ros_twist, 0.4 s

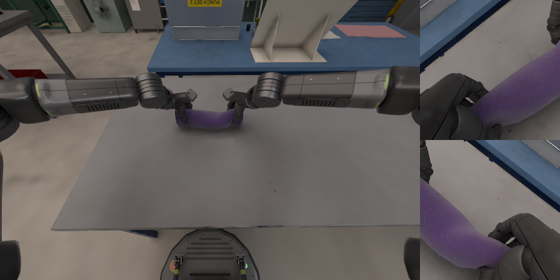R 568 -90 55, -3 15 -99, 98 19 0, 27, tips 15 26 124, 21 69 126, 4 68 125, -13 63 122, -28 65 109. L 567 90 52, -4 -15 -99, -98 19 1, 26, tips 15 -29 124, 21 -71 125, 4 -69 126, -12 -65 122, -28 -67 109. Base. Head 0 46. Camera 138 0 482, 60 0 -80, 0 -100 0

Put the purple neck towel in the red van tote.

right_twist: {linear: {x: 0.000, y: 0.001, z: 0.010}, angular: {x: 0.00, y: 0.00, z: 0.00}}
right_gripper: {position: 0.025}
right_thumb: {thumb_x: 0.000, thumb_y: 0.000, thumb_z: 0.000}
right_index: {index_x: 0.000, index_y: 0.000, index_z: 0.000}
right_middle: {middle_x: 0.000, middle_y: 0.000, middle_z: 0.000}
right_ring: {ring_x: 0.000, ring_y: 0.000, ring_z: 0.000}
right_little: {little_x: 0.000, little_y: 0.000, little_z: 0.000}
left_twist: {linear: {x: -0.001, y: 0.001, z: 0.009}, angular: {x: 0.00, y: 0.00, z: 0.00}}
left_gripper: {position: 0.024}
left_thumb: {thumb_x: -0.001, thumb_y: 0.006, thumb_z: 0.002}
left_index: {index_x: 0.000, index_y: 0.000, index_z: 0.000}
left_middle: {middle_x: 0.000, middle_y: 0.000, middle_z: 0.000}
left_ring: {ring_x: 0.000, ring_y: 0.000, ring_z: 0.000}
left_little: {little_x: 0.000, little_y: 0.000, little_z: 0.000}
cmd_vel: {linear: {x: 0.000, y: 0.000}, angular: {z: 0.000}}
head: {pan: 0.00, tilt: 0.00}
